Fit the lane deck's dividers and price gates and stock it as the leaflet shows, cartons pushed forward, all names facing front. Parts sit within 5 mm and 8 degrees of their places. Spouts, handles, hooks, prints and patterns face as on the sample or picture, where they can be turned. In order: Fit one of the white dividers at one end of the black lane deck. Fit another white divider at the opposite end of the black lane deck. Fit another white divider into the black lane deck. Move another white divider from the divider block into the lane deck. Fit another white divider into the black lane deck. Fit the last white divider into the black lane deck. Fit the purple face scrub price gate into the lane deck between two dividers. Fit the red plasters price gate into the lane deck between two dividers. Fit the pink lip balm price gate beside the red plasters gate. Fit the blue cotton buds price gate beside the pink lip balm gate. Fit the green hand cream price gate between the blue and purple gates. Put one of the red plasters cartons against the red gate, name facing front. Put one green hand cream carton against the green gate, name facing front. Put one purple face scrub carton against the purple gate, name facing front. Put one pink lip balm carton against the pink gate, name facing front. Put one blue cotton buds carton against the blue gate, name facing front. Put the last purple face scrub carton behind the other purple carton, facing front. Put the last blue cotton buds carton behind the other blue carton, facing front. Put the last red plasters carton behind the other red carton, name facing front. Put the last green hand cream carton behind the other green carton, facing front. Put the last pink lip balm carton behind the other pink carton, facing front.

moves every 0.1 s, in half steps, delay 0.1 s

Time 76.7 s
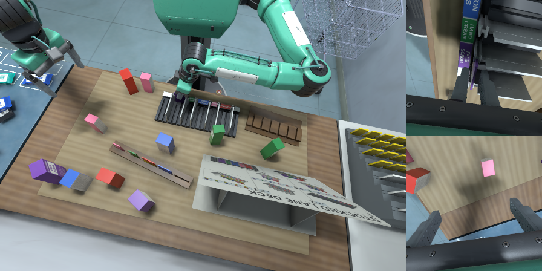C567 R406622337500600500460500408110e347589406 L486664357475597505481500402017e592617350

L498436495500502500500e496456495
L490450468500504496500e480460492
L479474435499506493500
L470490406498508490500
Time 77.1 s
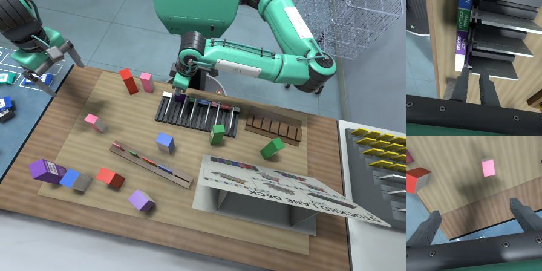C567 R406622337500600500460500408110e347589406 L484654350478597505479500402017e588609348

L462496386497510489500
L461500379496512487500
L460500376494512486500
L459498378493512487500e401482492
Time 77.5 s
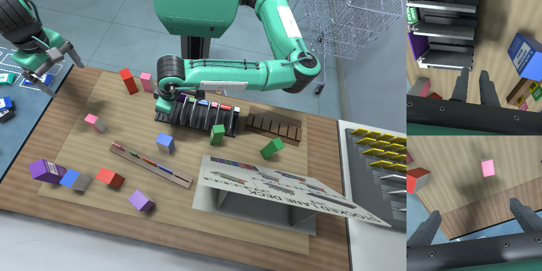C567 R406622337500600500460500408110e347589406 L475653323488599505470501404017e571607345

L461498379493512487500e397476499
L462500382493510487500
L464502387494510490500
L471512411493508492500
